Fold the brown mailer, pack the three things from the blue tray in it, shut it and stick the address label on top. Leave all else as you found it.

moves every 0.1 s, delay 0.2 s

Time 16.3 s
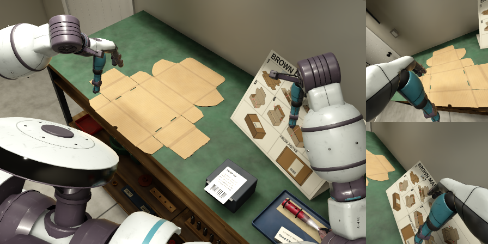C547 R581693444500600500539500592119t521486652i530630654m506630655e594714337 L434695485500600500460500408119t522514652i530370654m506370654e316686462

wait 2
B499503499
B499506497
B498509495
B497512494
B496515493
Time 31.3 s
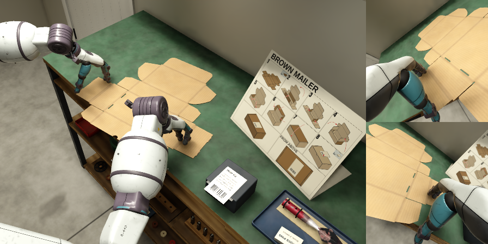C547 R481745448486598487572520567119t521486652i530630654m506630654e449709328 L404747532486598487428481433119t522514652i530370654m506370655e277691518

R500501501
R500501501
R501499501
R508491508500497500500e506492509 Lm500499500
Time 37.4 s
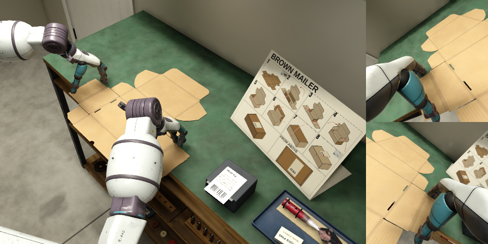C547 R478740447488598486571518568119t521486652i530630654m506629655e449709324 L403742532489598484427481435119t522514652i530370654m506370655e273691519

R460498507503475480500 L529504536482501475500
R461497508504474480500 L531503539482500473500m500501501
R462499506503474480500e499497482 L531504538482500473500
R462499505503474480500 L530505537483499473500
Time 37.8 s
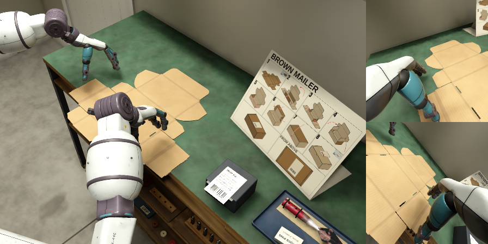C547 R465733449518598491548499588119t521486652i530630654m505630655e450706320 L415738544517591462421490439119t521514652i530370654m506369654e273692518

R463499504504475480500 L530505536484499474500
R465501505504476482500 L529507535484499476500
R467502505503477483500 L527510528486499479500
R468503506503478483500 L525515520489499482500
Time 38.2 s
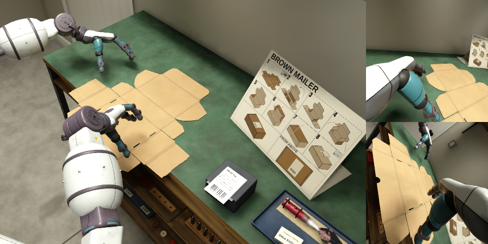C547 R450732452547588509510485598119t521486652i530630654m505630655e449706313 L429738559547566441419505441119t521514652i530370654m506370655e286703512

R465507510503477483500 L520520510492499487500
R460514518503476482500e496507502 L514524499
R455521526504476481500e494512511 L508522494499500498500
R453525530504476481500 L503512496
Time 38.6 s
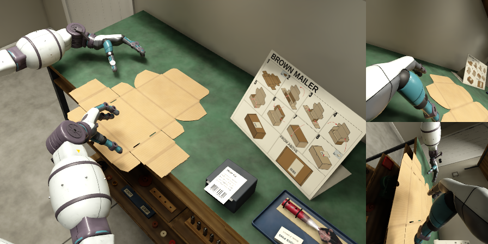C547 R436733457562572531472484595119t521486652i530630654m505630655e448706309 L439743566560544433422514439119t521514652i530370654m506370655e311706505

R456526530503478483500
R463528527503481486500 L500501500500499501500
R474527520502486490500 L500501500
R488524510501492495500
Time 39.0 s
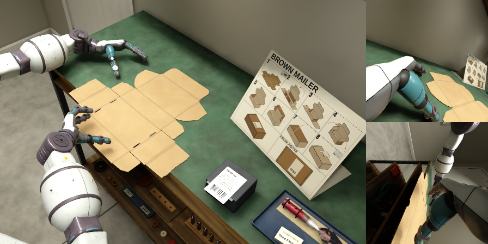C547 R417742471565552555440492579119t521486652i530630654m505630655e445713316 L440747565560543433422515439119t521514652i530370654m506370655e316706503

R497521503
R501521500
R501520500
R501521501
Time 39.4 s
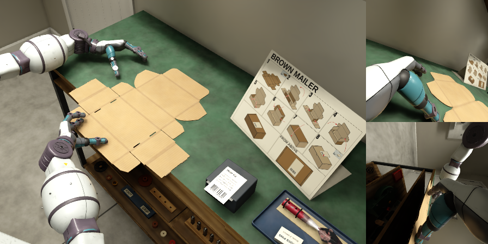C547 R412752475563547562432495573119t521486652i530630654m505630655e441717319 L440747565560543433422514439119t521514652i530370654m506370655e315707503

R501516501 L503500496
R500509500 L510500488
L515500481
Rt502500500 L517501478
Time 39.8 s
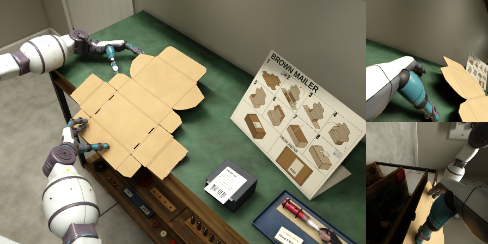C547 R412759475563547562432495573119t520486652i530630654m505630655e438721318 L441747564560543433422514439119t521514652i530370654m506370655e315707503

L516501478e498509494
Re503498501 L517500479e498508495
L516500480e500507495
L516502478e502508493
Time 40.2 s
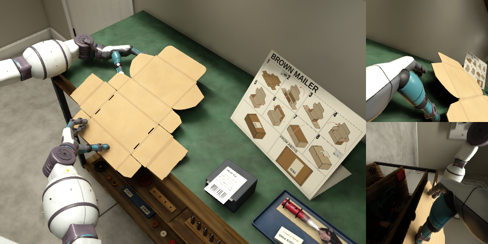C547 R412759475563547562432495573119t521486652i530630654m505630655e438721318 L449747554560544433422514439119t521514652i530370654m506370655e314711500

L517500479e503507493
L517500478e503507494
L513501482
L507499492
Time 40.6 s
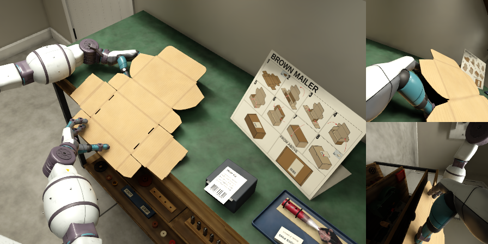C547 R412759475563547562432495573119t521486652i530630654m505630655e438720318 L456748545560544433422514439119t521514652i530370654m506370655e314714497

hold
Rt501501500
hold
R501496500
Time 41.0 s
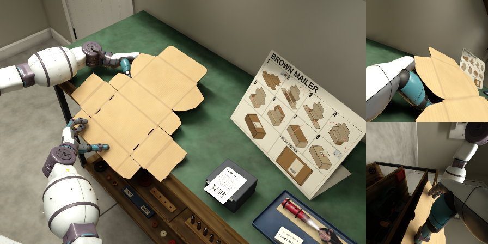C547 R412759475563547562432495573119t522486652i530630654m505630655e438720318 L458747542560543433422514439119t521514652i530370654m506370655e315715496

R502487501
R504480503t499500500
R506477503 L500500500
R512477504
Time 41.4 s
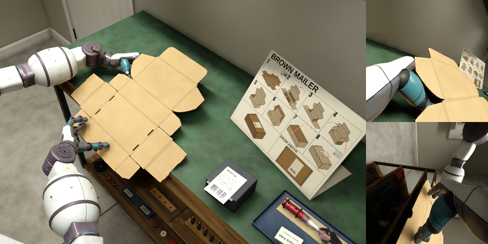C547 R413756475563547562432495573119t523487652i530630654m505630655e439719319 L458747542560543433422514439119t521514652i530370654m506370655e315716496

R522476506
R532478508499499500500
R540484509499497501500
R544491509498494502500
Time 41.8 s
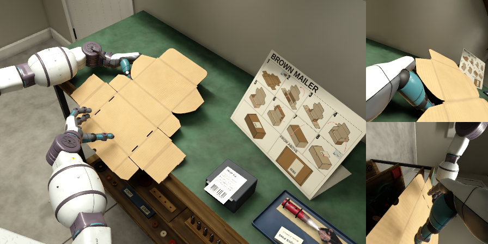C547 R420745478563547562431495573119t522487652i530630654m505630655e445713320 L458747542560543433422514439119t521514652i530370654m506370655e315716496

R546495509497493503500
R545498509497493503500
R539504508497494502500
R529510505498495502500
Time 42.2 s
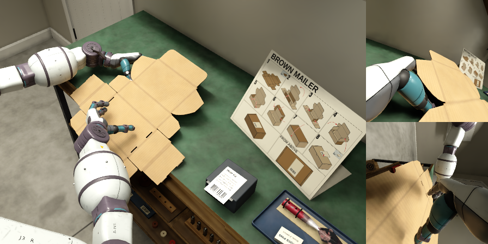C547 R438741482556550566426496567119t522487652i530630654m505630655e456696322 L458747542560543433422514439119t521514652i530370654m506370655e315716496

R515516503
R504521501
R499523500
R499520499
